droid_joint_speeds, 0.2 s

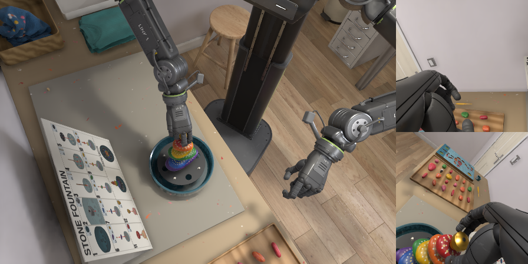R joints 99 20 -128 97 61 -24 51, 521 4 267, -2 0 -100, 66 75 -1, 37, tips 13 14 105, 20 64 105, 5 64 105, -8 34 54, -18 34 49. L joints 44 78 -57 118 29 -36 85, 549 304 379, 40 -34 -85, -91 -25 -33, 20, tips 13 -16 91, 14 -62 91, 5 -37 62, -9 -34 56, -18 -33 50. Torso joints 926. Base. Camera 884 227 1068, -43 -21 -88, -55 83 7

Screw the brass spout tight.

[-0.62, 0.43, 0.90, -0.34, 2.14, -0.56, -3.47, 0.55, 0.000, 0.005, 0.000, 0.000, 0.000, 0.000, 0.000, 0.000, 0.000, 0.000, 0.000, 0.000, -0.004, 0.006, -0.004, 0.01, -0.01, 0.00, 0.01, 0.00, -0.02, 0.00, 0.75, 0.000, 0.000, 0.000, 0.000, 0.000, 0.000, 0.000, 0.000, 0.000, 0.000, 0.000, 0.000, 0.000, 0.000, 0.000, -0.001, 0.000, 0.000, 0.00]
